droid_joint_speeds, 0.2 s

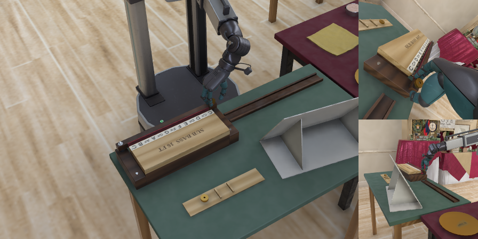R joints 10 77 137 -38 -73 89, 656 -217 104, -1 0 -100, 1 -100 0, 37, tips 15 23 122, 24 73 123, 6 77 124, -9 31 78, -18 32 70. Torso joints 696. Base. Camera 1780 -904 1334, -64 30 -71, 48 87 -7

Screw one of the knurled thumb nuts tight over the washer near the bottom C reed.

[0.00, -0.01, -0.025, 0.00, 0.01, 0.00, 0.76, 0.000, 0.000, 0.000, 0.000, 0.000, 0.000, 0.001, -0.009, -0.004, 0.000, 0.000, 0.000, 0.000, 0.000, 0.000, 0.000, 0.000, 0.000, 0.00]
